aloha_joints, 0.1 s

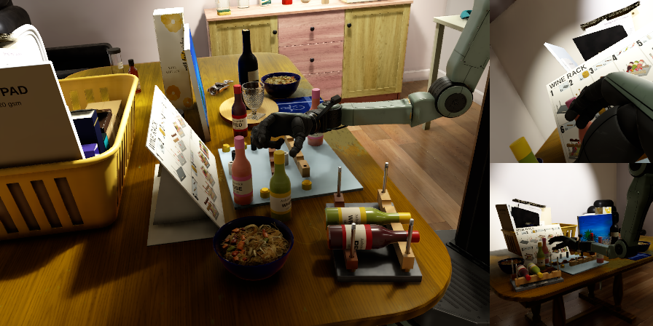R joints 32 10 79 93 -44 -27, 704 -136 158, 67 71 -23, 74 -58 35, 66, tips 20 14 149, 31 99 150, 8 99 150, -13 49 79. Torso joints 624. Base. Camera 1233 747 666, -39 -79 -47, -88 47 -6
[0.552, 0.178, 1.374, 1.627, -0.773, -0.479, 0.57, 0.020, 0.014, 0.149, 0.031, 0.099, 0.150, 0.008, 0.099, 0.150, -0.013, 0.049, 0.079, 0.624, 0.000, 0.000, 0.000]

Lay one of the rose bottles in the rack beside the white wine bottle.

[0.560, 0.200, 1.318, 1.631, -0.701, -0.380, 0.58, 0.020, 0.013, 0.149, 0.031, 0.099, 0.150, 0.008, 0.099, 0.150, -0.013, 0.049, 0.079, 0.624, 0.000, 0.000, 0.000]
